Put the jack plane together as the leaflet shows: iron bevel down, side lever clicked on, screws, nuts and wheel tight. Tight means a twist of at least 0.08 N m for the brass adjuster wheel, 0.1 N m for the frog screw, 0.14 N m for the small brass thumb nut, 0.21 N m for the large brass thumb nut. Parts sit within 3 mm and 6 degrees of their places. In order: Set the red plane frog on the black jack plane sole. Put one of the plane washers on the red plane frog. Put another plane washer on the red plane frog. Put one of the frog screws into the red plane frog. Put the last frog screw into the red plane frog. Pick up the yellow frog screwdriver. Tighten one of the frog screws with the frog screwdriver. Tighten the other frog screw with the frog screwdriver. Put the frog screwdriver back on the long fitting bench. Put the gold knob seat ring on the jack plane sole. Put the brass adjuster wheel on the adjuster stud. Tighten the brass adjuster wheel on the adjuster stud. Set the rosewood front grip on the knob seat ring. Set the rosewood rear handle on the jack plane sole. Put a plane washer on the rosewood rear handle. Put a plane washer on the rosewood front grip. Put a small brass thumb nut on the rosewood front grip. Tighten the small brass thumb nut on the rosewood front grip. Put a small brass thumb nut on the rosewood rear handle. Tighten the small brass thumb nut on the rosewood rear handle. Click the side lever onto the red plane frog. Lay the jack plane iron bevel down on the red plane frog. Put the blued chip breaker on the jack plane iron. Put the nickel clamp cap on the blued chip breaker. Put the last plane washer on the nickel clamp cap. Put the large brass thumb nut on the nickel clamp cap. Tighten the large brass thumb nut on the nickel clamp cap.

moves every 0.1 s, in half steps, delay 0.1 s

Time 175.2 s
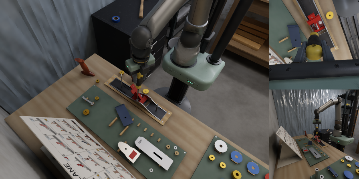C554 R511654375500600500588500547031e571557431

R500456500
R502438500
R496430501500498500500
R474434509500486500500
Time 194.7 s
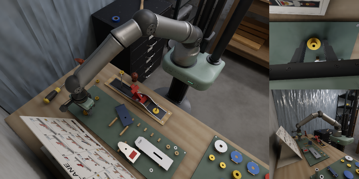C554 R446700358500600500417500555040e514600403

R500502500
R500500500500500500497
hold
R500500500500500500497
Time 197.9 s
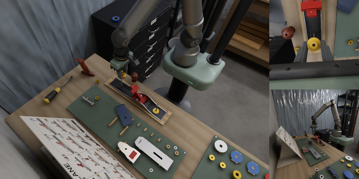C554 R491673397500600500438500422029e551560438

R490514508
R488510508
R490510506
R495514503
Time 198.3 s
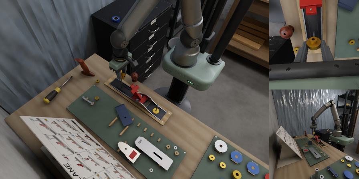C554 R490675398500600500438500422029e549561437

R508518493
R517526485
R527542479
R530558476
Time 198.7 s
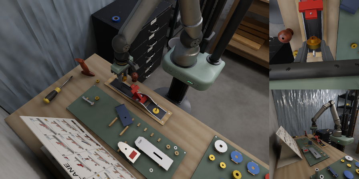C554 R492681396500600500437500422029e547562436

R527566477
R522562482
R513550488
R507538495
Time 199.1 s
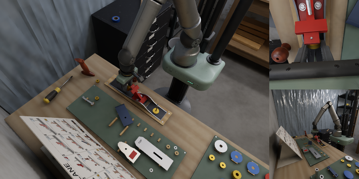C554 R498695391500600500437500422029e541565431

R502526498
R500516500
hold
hold
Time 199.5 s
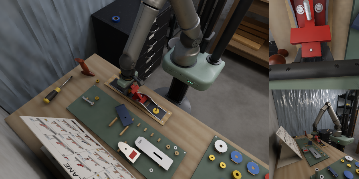C554 R498700391500600500437500422029e537568428

R500500500
hold
hold
R500502500
R500504500
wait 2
R497488503500500500490
R497474505500500500490
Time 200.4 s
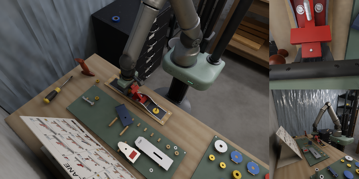C554 R498700391500600500438500422029e537568428

R500474500500500500490
R508484493
R510494492
R510498492
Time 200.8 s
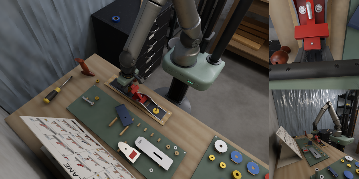C554 R499695391500600500438500422029e540566430

R512498490
R515498489
R512500490
R510500492
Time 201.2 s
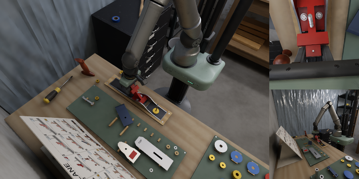C554 R501695389500600500437500422029e541566429

hold
hold
R505500497
hold
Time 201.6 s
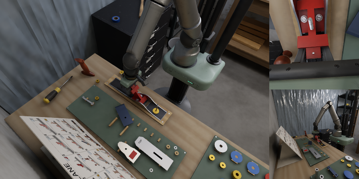C554 R502695388499600500437500422029e542565428

R500500500500500500500
hold
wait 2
R500500500500500500515
R500500500500500500507
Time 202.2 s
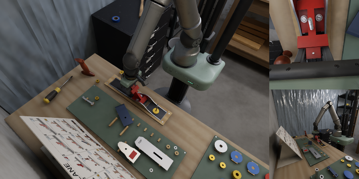C554 R502695388499600501437500422029e542565428

hold
hold
hold
hold
R508496502
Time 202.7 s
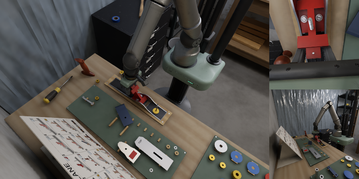C554 R502695388499600501437500422036e542565428

R512494503498500500500
R508510502
R502526502
R497522495
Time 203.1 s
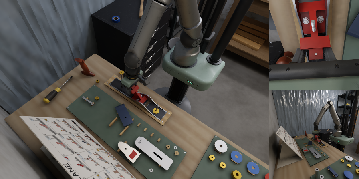C554 R503695388499600499437499422036e543565429

R492506490
R494478490
R498458498
R503466505
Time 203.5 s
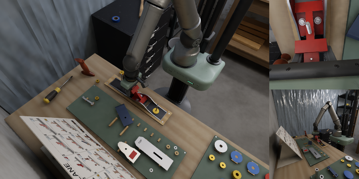C554 R502696387500600500437500422036e541566428

R510494512
R508524510
R502540502
R498534498
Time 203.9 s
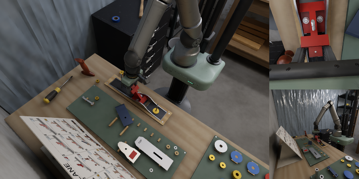C554 R503693388499600499437498422036e543564429

R492508490
R492478490
R498460498
R505468505
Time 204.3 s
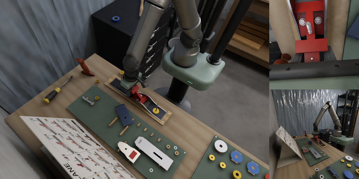C554 R502696387500600500437500422036e541566428

R508492512
R508522510
R502540502
R497534497
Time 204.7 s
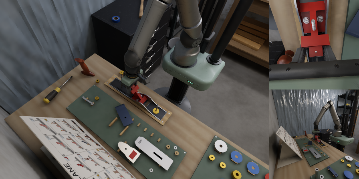C554 R503693388499600499437499422036e543564429

R492510490
R494478490
R498458498
R503466505
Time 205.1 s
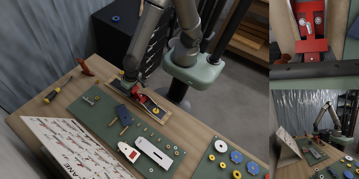C554 R502696387500600500437500422036e541566428

R510494512
R508524510
R502542502
R497534495
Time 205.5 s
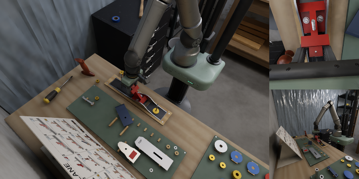C554 R503693388499600499437499422036e543564429

R492508490
R494478490
R498458498
R503466505
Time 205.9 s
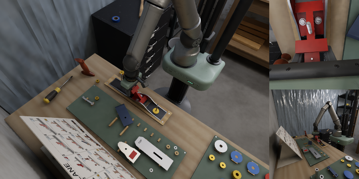C554 R502696387500600500437500422036e541566428

R510494512
R508524510
R503542503
R497534495
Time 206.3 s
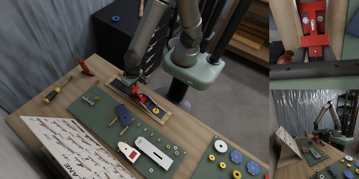C554 R503693388499600499437499422036e543564429

R492508490
R494478490
R498460498
R505468505
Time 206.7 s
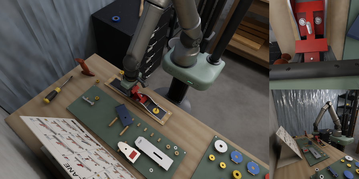C554 R502696387500600500437500422036e541566428

R508492512
R508522510
R502540502
R497534495
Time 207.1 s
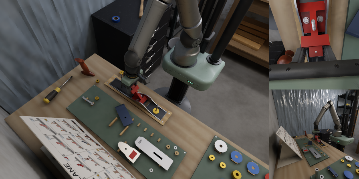C554 R503693388499600499437499422036e543564430

R490510490
R492478490
R498458498
R505466505
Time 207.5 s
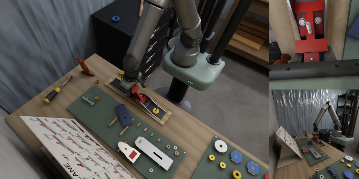C554 R502696387500600500437500422036e541566428

R510494512
R508524510
R503542503
R499534496
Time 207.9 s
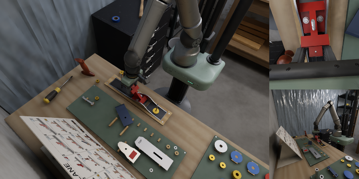C554 R503694388499600499437499422036e543564430

R492508490
R492476490
R497458495
R498468498
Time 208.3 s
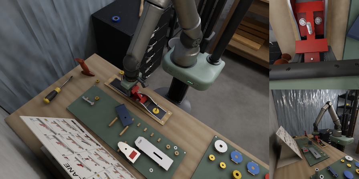C554 R502696387500600500437500422036e541566428

hold
hold
R505500507
R510504512
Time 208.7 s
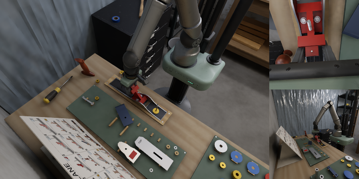C554 R502692387500600500437500422036e543564429

R508522510
R502540502
R498534498
R492508490
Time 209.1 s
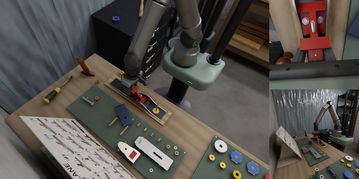C554 R503696388499600499437499422036e541566429

R492478490
R498460498
R505468505
R508492512
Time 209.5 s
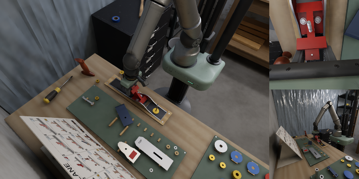C554 R502693387500600500438500422036e543565429

R508522510
R502540502
R497534495
R492508488
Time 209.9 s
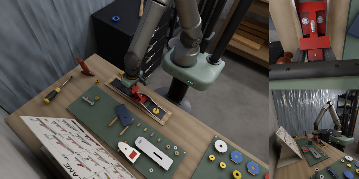C554 R503696388499600500437499422036e541566429

R492478490
R498460498
R503466505
R510492512
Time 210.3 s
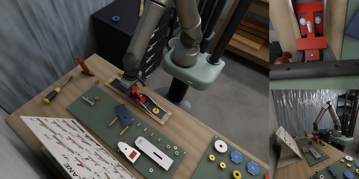C554 R502693387499600500438500422036e542565429

R508524510
R503542505
R498534498
R494510490
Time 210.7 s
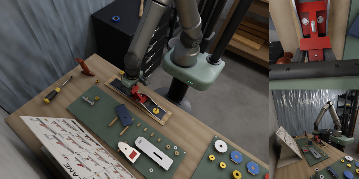C554 R503696388499600499437499422036e541565429

R492478490
R497458497
R505468507
R510494512
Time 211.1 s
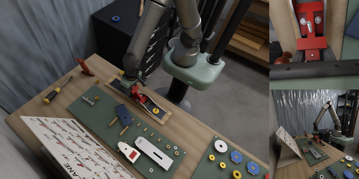C554 R502693387499600500438500422036e542565429

R508522510
R503540503
R498534498
R492510488
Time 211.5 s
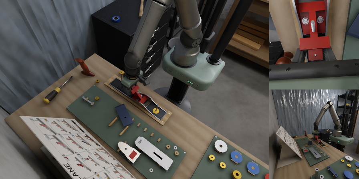C554 R503696388499600499437499422036e542565429

R492478490
R497458497
R503468505
R508492510
